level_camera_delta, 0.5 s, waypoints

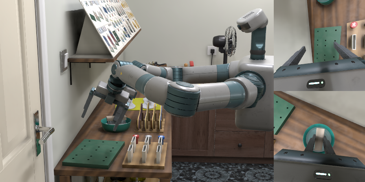R -107 575 1947, -42 91 -8, -18 0 98, 33. L -155 494 1627, -39 87 32, 91 41 -1, 128. Base. Camera 1446, 0 22 98, 100 1 0

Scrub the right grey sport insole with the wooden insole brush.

R500490500500502500467 L505503529500500500463 B500500500
